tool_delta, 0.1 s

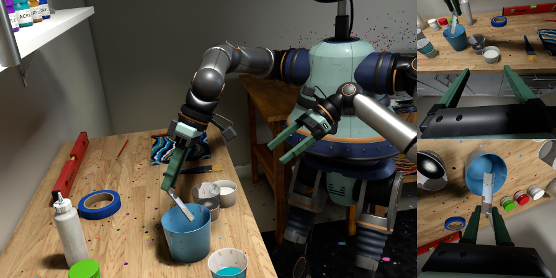R -126 417 732, -45 87 -21, -21 -33 -92, 25. L 138 448 902, -83 54 -17, -20 1 98, 80. Camera 578, -4 40 92, 100 9 0

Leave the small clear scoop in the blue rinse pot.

R520497523501495497498 L500500500
